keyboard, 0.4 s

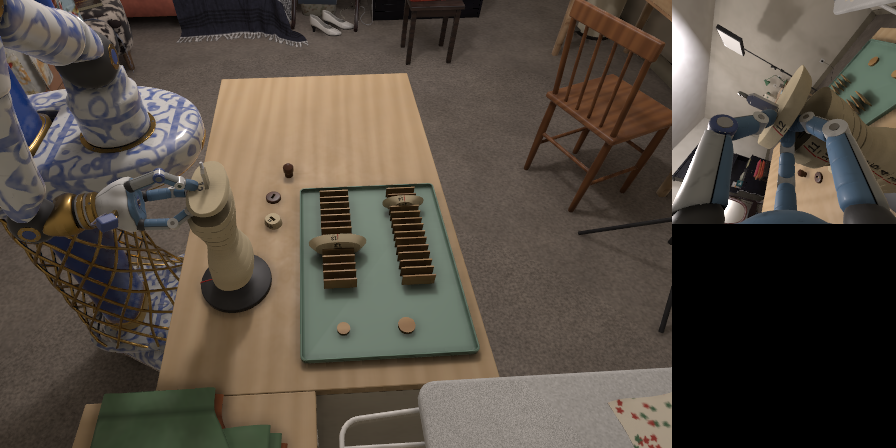R -242 528 533, 98 -2 22, 1 100 3, 8, tips 0 -17 144, 6 7 141, -5 8 141. Base. Camera 803, 0 75 66, 100 0 0

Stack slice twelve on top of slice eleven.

> f2 z10 thumb 0 0 1 index 0 0 -1
